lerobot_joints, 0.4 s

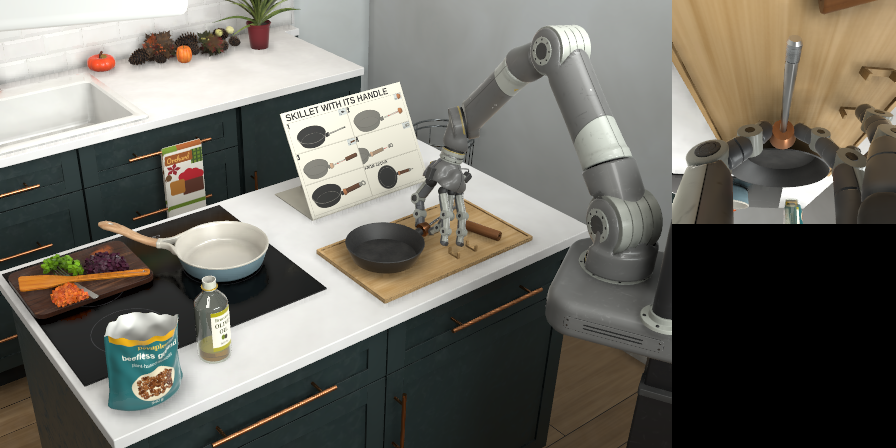R joints 44 42 9 98 7 55 139, 562 -253 967, 17 34 -93, -89 45 0, 24, tips 0 -26 175, 30 94 176, 0 21 178, -30 95 176. Torso joints 844. Base. Camera -103 1642 2099, 38 -78 -49, -90 -44 0
{"j1.pos": 44.3, "j2.pos": 41.5, "j3.pos": 9.4, "j4.pos": 97.9, "j5.pos": 6.8, "j6.pos": 54.9, "j7.pos": 139.5, "grip.pos": 16, "thumb_x.pos": 0.0, "thumb_y.pos": -25.8, "thumb_z.pos": 175.4, "index_x.pos": 30.3, "index_y.pos": 94.2, "index_z.pos": 175.9, "middle_x.pos": 0.0, "middle_y.pos": 21.4, "middle_z.pos": 177.9, "ring_x.pos": -30.3, "ring_y.pos": 95.0, "ring_z.pos": 176.2, "t1.pos": 844.3, "forward.pos": 0.0, "left.pos": 0.0, "turn_left.pos": 0.0}

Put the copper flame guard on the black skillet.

{"j1.pos": 44.4, "j2.pos": 41.5, "j3.pos": 9.4, "j4.pos": 98.0, "j5.pos": 6.9, "j6.pos": 54.9, "j7.pos": 139.4, "grip.pos": 17, "thumb_x.pos": 0.0, "thumb_y.pos": -27.9, "thumb_z.pos": 175.4, "index_x.pos": 30.3, "index_y.pos": 94.3, "index_z.pos": 175.9, "middle_x.pos": 0.0, "middle_y.pos": 22.7, "middle_z.pos": 178.1, "ring_x.pos": -30.3, "ring_y.pos": 95.4, "ring_z.pos": 176.2, "t1.pos": 844.4, "forward.pos": 0.0, "left.pos": 0.0, "turn_left.pos": 0.0}
